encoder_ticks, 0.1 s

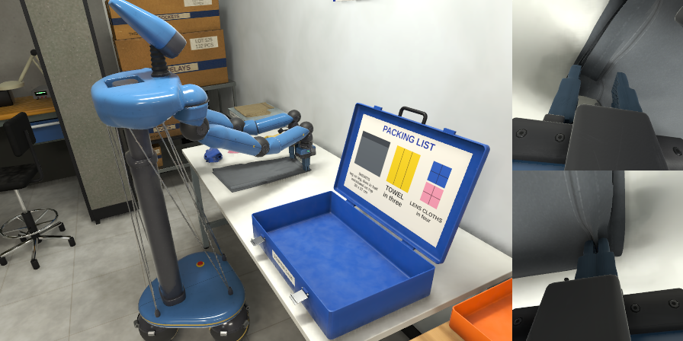R joints -14 54 43 0 -97 -77, 695 -65 19, -1 0 -100, 100 1 -1, 3. L joints -14 57 41 1 -99 -56, 703 62 49, -2 -1 -100, -94 -34 2, 39. Torso joints 562. Base. Camera -266 -1517 850, 37 82 -43, 89 -45 -7
1893,2660,2535,2052,945,1172,3,1894,2701,2515,2057,919,1408,39,562,0,0,2048

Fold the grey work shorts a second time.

1893,2661,2528,2051,949,1172,5,1899,2704,2510,2066,918,1507,42,562,0,0,2048
